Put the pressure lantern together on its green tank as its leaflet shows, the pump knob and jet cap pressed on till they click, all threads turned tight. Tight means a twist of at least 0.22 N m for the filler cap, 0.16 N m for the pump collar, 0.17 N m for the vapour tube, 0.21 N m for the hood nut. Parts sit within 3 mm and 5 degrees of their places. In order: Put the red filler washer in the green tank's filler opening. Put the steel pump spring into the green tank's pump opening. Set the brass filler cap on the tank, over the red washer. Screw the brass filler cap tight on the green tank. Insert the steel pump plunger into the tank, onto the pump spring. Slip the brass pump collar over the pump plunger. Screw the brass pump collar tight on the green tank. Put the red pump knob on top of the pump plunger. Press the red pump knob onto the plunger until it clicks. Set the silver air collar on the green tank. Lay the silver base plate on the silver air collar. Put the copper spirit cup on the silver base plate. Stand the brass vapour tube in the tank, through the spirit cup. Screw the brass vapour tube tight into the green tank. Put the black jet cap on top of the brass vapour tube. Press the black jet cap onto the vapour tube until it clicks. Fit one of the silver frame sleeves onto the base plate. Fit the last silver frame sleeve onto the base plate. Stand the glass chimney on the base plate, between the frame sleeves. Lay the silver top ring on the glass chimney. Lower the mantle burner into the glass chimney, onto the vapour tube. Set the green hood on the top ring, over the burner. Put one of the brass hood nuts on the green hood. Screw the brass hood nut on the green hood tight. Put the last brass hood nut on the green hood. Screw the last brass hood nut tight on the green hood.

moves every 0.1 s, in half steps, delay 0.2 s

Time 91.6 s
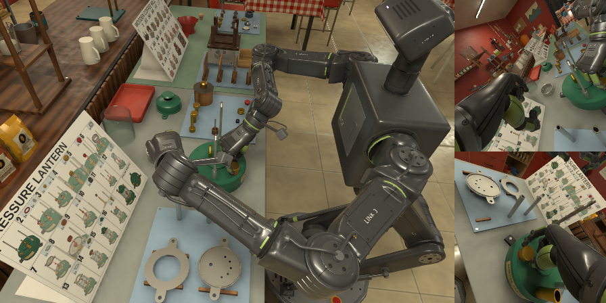C545 R511679414498600500414498449007t497532624i532562625m507545570r490541562l479540556e538634504 L471639381488593536529538412028t516483607i516424608m506456574r490460566l479461559e544620307

Rt513507498i491492496
Rt514508497i491491496
Rt514509497i492490496
Rt513511497i493489496
Rt511512497
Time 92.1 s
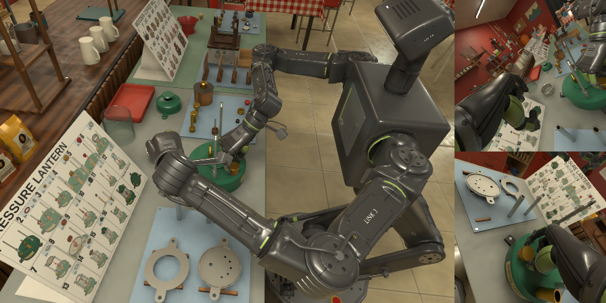C545 R511679414498600500414498449015t504526624i524567625m507545570r490541562l479540556e538634504 L471639381488593536529538412028t516483607i516424608m506456574r490460566l479461559e545620307

Rt504499500i496500500
Rt502497500i499503500
Rt501495500i500504500
Rt497497500i504503500
Rt489500500i510500500
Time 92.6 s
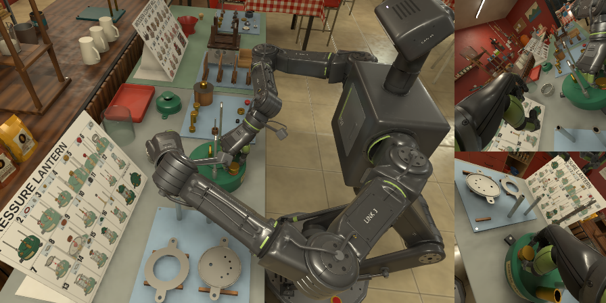C545 R511679414498600500414498449020t514522624i515571625m507545570r490541562l479540556e538634504 L471639381488593536529538412028t516483607i516424608m506456574r490460566l479461559e545620307

Rt483505500i516495500
Rt483509500i515491500
Rt491510500i508491500
Rt501511500i499490499
Rt509513499i494488497
